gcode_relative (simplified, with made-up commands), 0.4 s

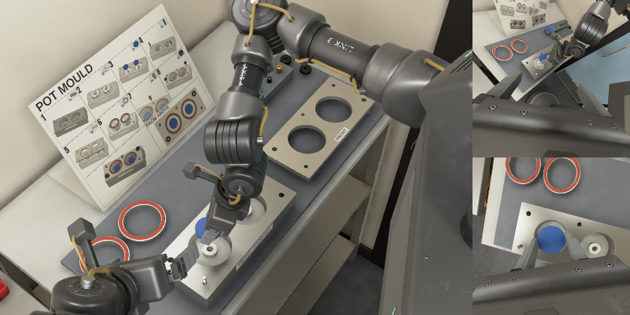R 460 -205 956, 35 3 -94, 9 -100 1, 52. L 459 37 1234, -4 -75 -66, -91 -24 32, 110. Base. Camera 223 426 2001, 17 -61 -78, -97 -26 -1

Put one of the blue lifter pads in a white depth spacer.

T1 G91 G1 X-1.3 Y6.8 Z-18.0 A0.1 B0.2 C2.8 S42.4
